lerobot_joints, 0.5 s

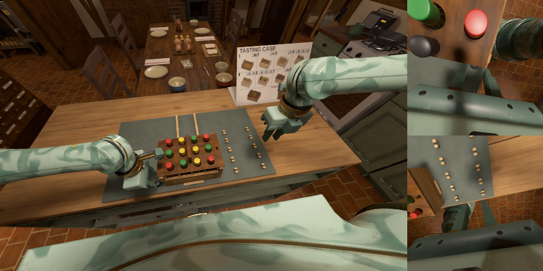R joints 121 66 -125 134 118 -89 91, 327 -273 200, -1 1 -100, 0 -100 -1, 27. L joints 71 50 -98 134 89 -87 22, 290 145 82, 0 -17 -99, -100 -1 1, 36. Torso joints 425. Base. Camera 111 -11 571, 57 -9 -82, -16 -99 0
{"right_j1.pos": 121.2, "right_j2.pos": 65.6, "right_j3.pos": -125.2, "right_j4.pos": 134.1, "right_j5.pos": 118.3, "right_j6.pos": -89.3, "right_j7.pos": 90.9, "right_grip.pos": 25, "left_j1.pos": 71.3, "left_j2.pos": 49.8, "left_j3.pos": -97.6, "left_j4.pos": 133.7, "left_j5.pos": 88.7, "left_j6.pos": -87.0, "left_j7.pos": 22.2, "left_grip.pos": 32, "t1.pos": 425.0, "forward.pos": 0.0, "left.pos": 0.0, "turn_left.pos": 0.0}

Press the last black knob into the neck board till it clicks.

{"right_j1.pos": 121.2, "right_j2.pos": 65.5, "right_j3.pos": -125.2, "right_j4.pos": 134.1, "right_j5.pos": 118.3, "right_j6.pos": -89.3, "right_j7.pos": 90.9, "right_grip.pos": 25, "left_j1.pos": 69.3, "left_j2.pos": 49.8, "left_j3.pos": -97.9, "left_j4.pos": 132.6, "left_j5.pos": 86.0, "left_j6.pos": -85.5, "left_j7.pos": 20.8, "left_grip.pos": 32, "t1.pos": 425.1, "forward.pos": 0.0, "left.pos": 0.1, "turn_left.pos": 0.0}
